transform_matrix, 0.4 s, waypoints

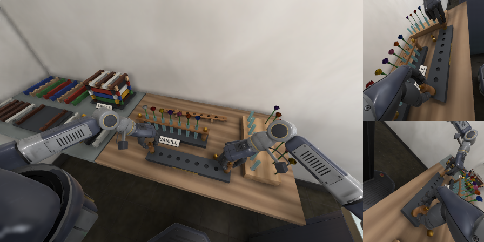R 415 -95 85, 0 -1 -100, -25 97 0, 18, tips 15 30 124, 24 62 125, 6 64 125, -10 40 59, -21 40 54. L 418 258 85, 0 1 -100, -65 76 1, 18, tips 16 -31 125, 23 -64 126, 6 -63 125, -9 -40 59, -21 -40 54. Base. Camera 110 22 630, 66 19 -73, 27 -96 0
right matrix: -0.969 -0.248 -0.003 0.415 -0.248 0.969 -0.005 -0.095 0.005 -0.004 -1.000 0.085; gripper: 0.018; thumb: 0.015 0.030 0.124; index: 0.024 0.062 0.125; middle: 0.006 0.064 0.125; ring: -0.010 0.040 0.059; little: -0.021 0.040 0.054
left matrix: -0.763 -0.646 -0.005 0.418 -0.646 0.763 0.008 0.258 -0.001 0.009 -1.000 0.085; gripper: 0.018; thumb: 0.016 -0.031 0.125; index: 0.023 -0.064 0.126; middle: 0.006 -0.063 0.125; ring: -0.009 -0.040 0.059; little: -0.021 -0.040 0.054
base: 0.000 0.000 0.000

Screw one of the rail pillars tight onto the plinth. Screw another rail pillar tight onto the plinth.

right matrix: -0.874 0.486 -0.006 0.416 0.486 0.874 -0.003 -0.095 0.004 -0.005 -1.000 0.085; gripper: 0.003; thumb: 0.017 0.038 0.122; index: 0.023 0.056 0.124; middle: 0.006 0.059 0.123; ring: -0.011 0.042 0.056; little: -0.022 0.042 0.051
left matrix: -1.000 0.018 -0.002 0.418 0.018 1.000 0.002 0.257 0.002 0.002 -1.000 0.085; gripper: 0.003; thumb: 0.015 -0.040 0.122; index: 0.023 -0.058 0.124; middle: 0.006 -0.060 0.124; ring: -0.009 -0.041 0.058; little: -0.021 -0.041 0.051
